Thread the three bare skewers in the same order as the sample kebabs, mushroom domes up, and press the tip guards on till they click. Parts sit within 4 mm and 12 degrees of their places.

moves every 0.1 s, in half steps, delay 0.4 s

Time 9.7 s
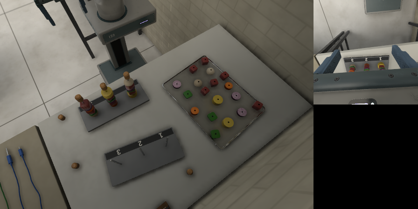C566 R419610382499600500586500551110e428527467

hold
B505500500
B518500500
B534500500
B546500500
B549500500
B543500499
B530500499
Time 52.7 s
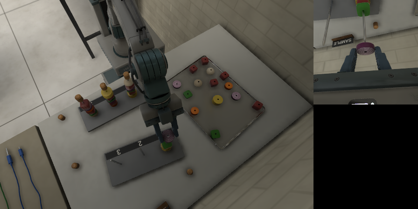C566 R507633277522580444593500536038e462583392

R500566500
R500580500
R500578500
R500562500
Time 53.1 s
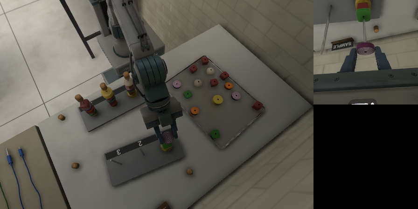C566 R507639277522580444593500536038e462583392

R500540500500500500518
R499518502
hold
hold
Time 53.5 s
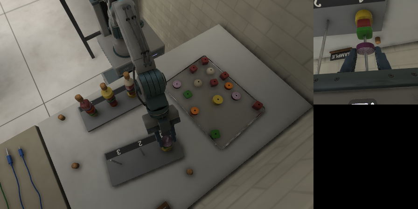C566 R507652277522580444593500536038e463585389

hold
hold
hold
hold
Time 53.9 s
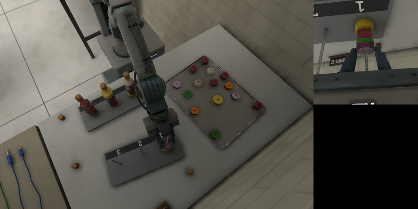C566 R507660277522580444593500536038e463585388

R500484500
R499464502
R497436505
R499414506
R501402510
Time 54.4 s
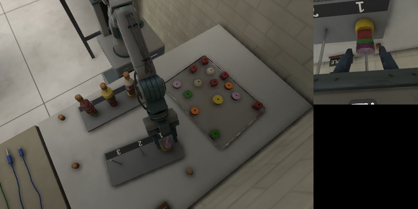C566 R507660277522580444593500536056e463585388

R510402515500500500489
R524418534500502500500
R541438555
R552468570500502500500
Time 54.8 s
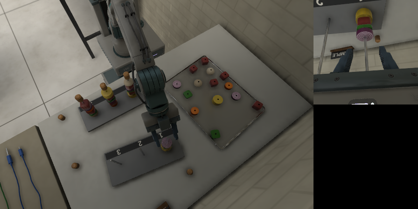C566 R507647278522580444593500536056e462583391

R557496578500504500500
R559516579500504500500
R557528578500504500500
R557536575500504500500
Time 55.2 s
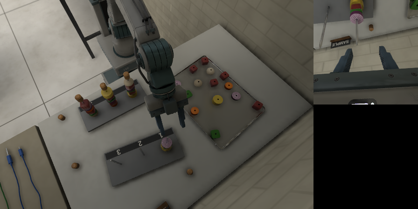C566 R512629285521580444593500536056e463580399

R557540575502504501500
R555542574502504501500
R553546573500504500500
R553546573500504500500
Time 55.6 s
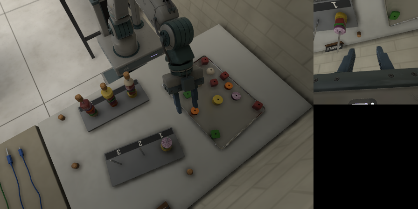C566 R524631301520580443594500533045e465576409

R555544574501504498500
R553544573501504498500
R553546573500504500500
R555544574502504501500
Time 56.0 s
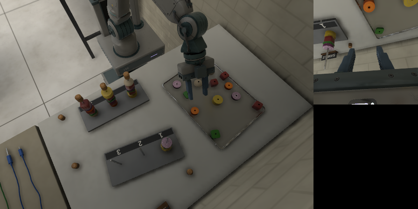C566 R537641317518580442595500530045e467575415

R557542575502504501500
R556536572500504500500
R552528570
R541520555
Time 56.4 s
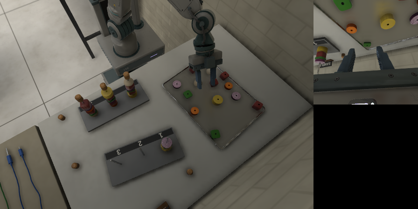C566 R548650333516580442596500527045e471576418

R526510535
R512504516
hold
hold
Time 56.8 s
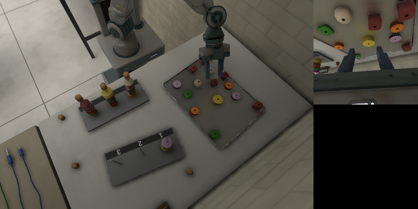C566 R561658349514580441597500524045e478577419

hold
R503512490500502500500e505504487
R504528480
R506554476
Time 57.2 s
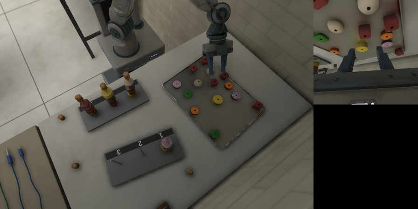C566 R564660354515580442597500524045e481578420

R505570482
R503562490
R500540496
R500518500
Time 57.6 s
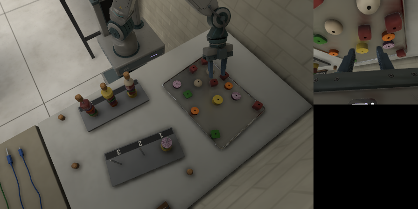C566 R565664351514580441597500523045e482579418

R498506499
hold
R500498500500502500489
R500500500
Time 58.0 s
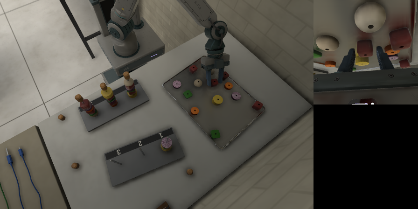C566 R566675349514580441597500524045e488582415

hold
hold
hold
R500500500500500500497
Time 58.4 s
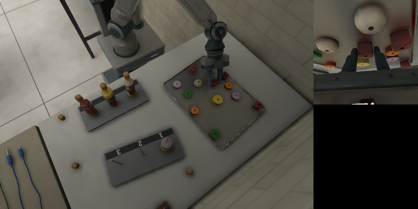C566 R566676349514580441597500523034e488582414

R500500500500500500496
hold
R500500500500500500497
hold
R500500500500500500496
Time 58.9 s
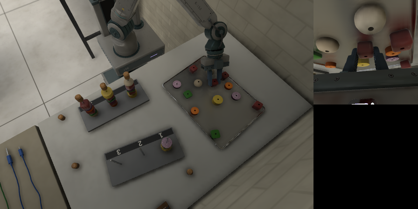C566 R566676349514580441597500523031e489582414

R500490500500500500509
R500474500
R490454490
R474438469
R461432451501498498500
R452436439
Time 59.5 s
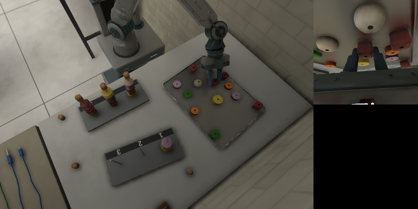C566 R566674349513580441597500523030e488582415

R448442432500496500500
R445446430
R443446429500496500500
R444448428500496500500
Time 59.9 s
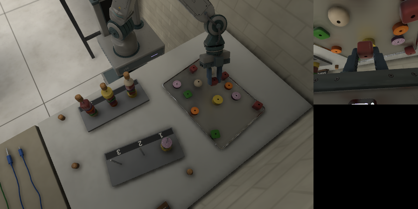C566 R559661342515580442597499524030e481579415

R442452427499494502500
R441454426497494501500
R441456426498494499500
R442458424
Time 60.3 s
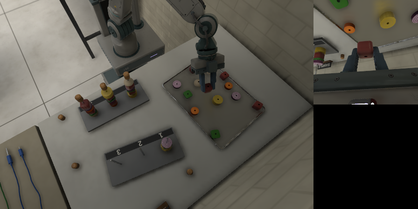C566 R547649327516580442596500526030e473577414

R442462424500496500500
R440464423500494500500
R438466422500494500500
R438470422500496500500
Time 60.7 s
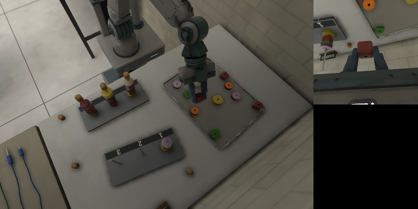C566 R534640311518580443595500530030e468576412

R438476422499496502500
R440480423
R448488432500498500500
R463496452
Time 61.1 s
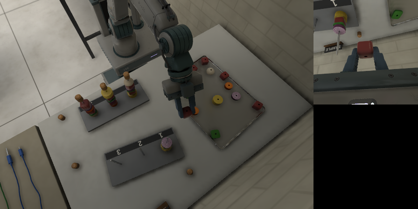C566 R523633296521580444594500534030e465578405

R479500472
R491500491
hold
hold
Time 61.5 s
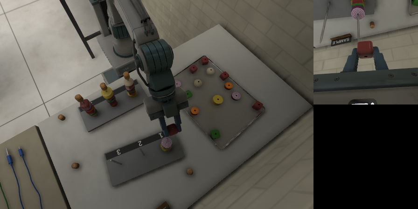C566 R509629279521580444593500536030e462582394

hold
hold
R500512500
R500524500
R500528500
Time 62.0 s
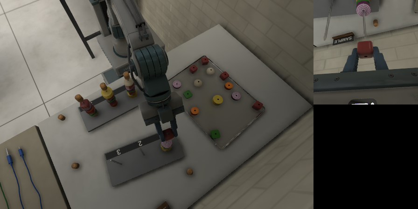C566 R507629276522580444593500536030e461583392

R500524500
R500520500
R500524500500498500500
R500538500
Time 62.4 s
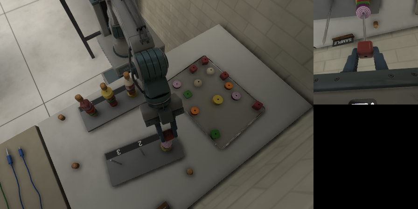C566 R507632276521580444593500536030e462583392

R500556500
R500570500
R499574502
R499558502
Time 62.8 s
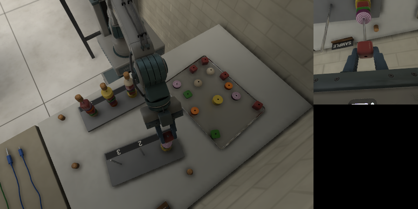C566 R507637276522580444593500537030e461583391

R500536500500500500517
R500514500e494504494
R500504500
hold
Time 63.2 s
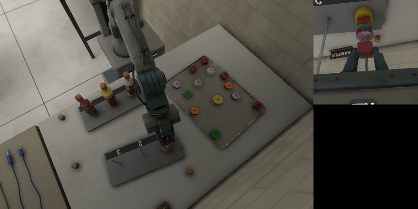C566 R507652276522580444593500537030e462584390

hold
hold
hold
R499482502
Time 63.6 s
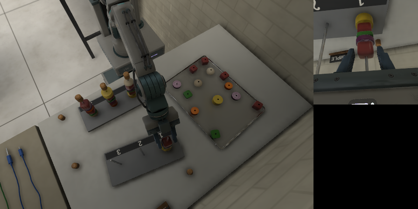C566 R507655276522580444593500537047e461585388

R497462505
R498432508
R502410513
R514408533
R526422556500500500507
R538450576
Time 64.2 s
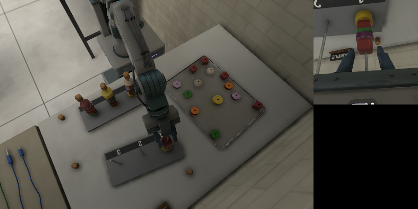C566 R507652277522580444593500537047e461584390

R544480589
R548502595
R548516595
R547526592
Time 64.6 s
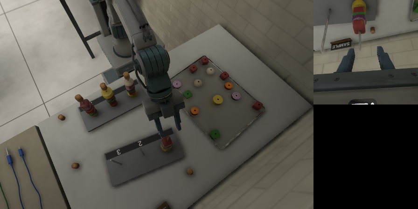C566 R510633284522580444593500537047e461580398

R545534592
R543538591
R543542588
R544546586
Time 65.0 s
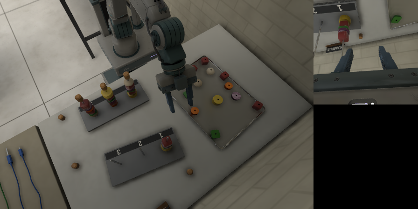C566 R518631301522580444593500537054e461575412

R544548586
R544550586
R542552585
R540554580
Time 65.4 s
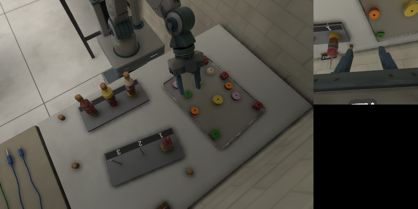C566 R530640323522580444593500537054e460573421

R537554573
R528544557
R518530537
R508516518
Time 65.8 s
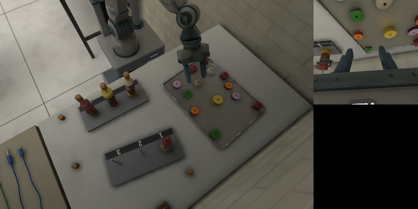C566 R539651342522580444593500537054e461573425

hold
hold
hold
R500502496500496500500
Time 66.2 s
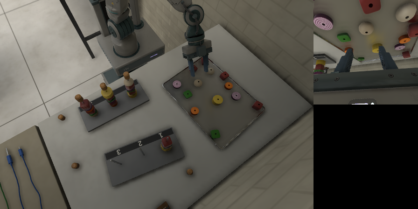C566 R546660354522580444593500537054e463573425

R501506494500490500500
R503512490500482500500
R507516488500474500500
R508520486500470500500
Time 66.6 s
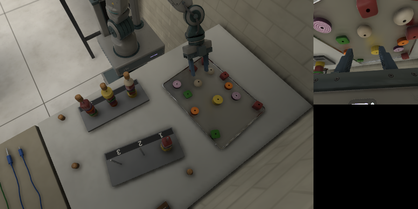C566 R546661355522580444593500537054e464573425

R507522488500470500500
R505524491500470500500
R504524493500472500500
R503532495500476500500
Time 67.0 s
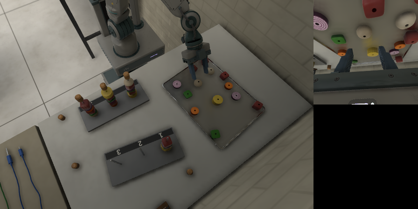C566 R547664353530580448586500551054e464573424

R501540498500482500500
R500540500
R500530500
R500516500
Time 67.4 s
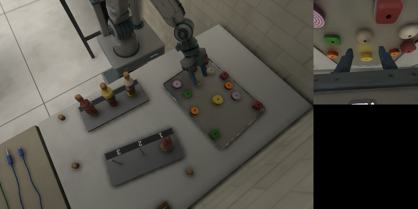C566 R548669351541580456573500568054e464574421

hold
R500500500
R500500500500498500488
R500500500
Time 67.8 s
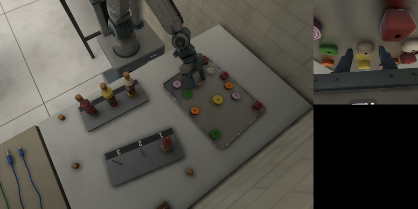C566 R548677351543580458569500572054e466575417

hold
hold
hold
hold
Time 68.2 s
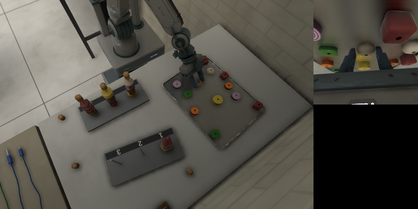C566 R548677350543580458569500573042e467575416

R500500500500500500497
hold
R500500500500502500497
hold
R500500500500500500497
hold
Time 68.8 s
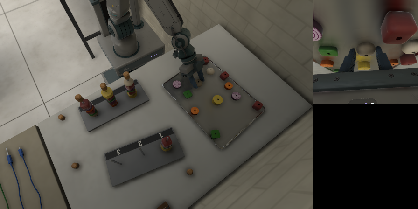C566 R548677351544580459569500573039e467575416

hold
hold
R500482500
R497462496
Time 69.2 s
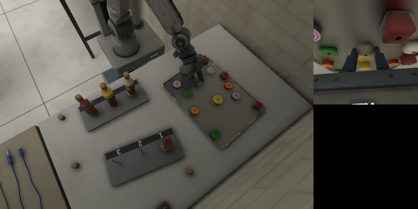C566 R548677351543580458569500572034e467575416

R486442476
R475430454500502500500
R466430438500506500500
R462434428500510500500
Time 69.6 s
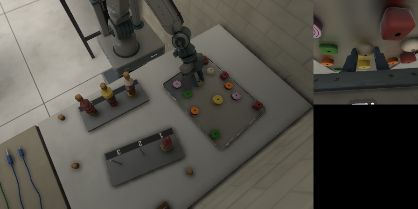C566 R548674350543580458569500572034e466575417

R459440422500514500500
R456442418500516500500
R454444417500516500500
R454448417500518500500
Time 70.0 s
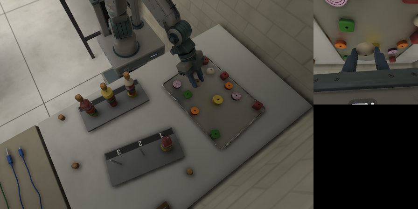C566 R542660340542580457571500570034e460574419

R454450415500520500500
R454452415500520500500
R453454412498520499500e494510458
R453458412498518499500
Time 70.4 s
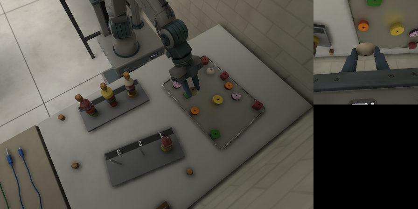C566 R533648322537580453579500561034e458574417

R451462411500518500500
R453466412500516500500
R454472410498514499500
R452480414497512501500
